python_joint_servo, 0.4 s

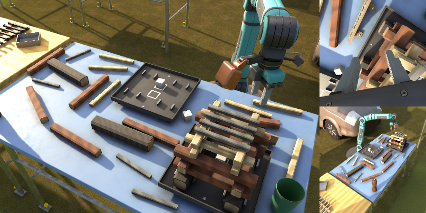R joints -12 7 76 0 97 63, 701 138 272, 0 1 -100, 78 62 0, 45. Base. Camera 1443 125 849, -67 -30 -68, -41 91 -1
arm.servo_j([-0.210, 0.114, 1.335, 0.008, 1.689, 1.108])
arm.gripper.move(0.045)
base.move(0.000, 0.000, 0.000)

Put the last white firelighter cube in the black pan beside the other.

arm.servo_j([-0.046, 0.028, 1.479, -0.003, 1.629, 1.008])
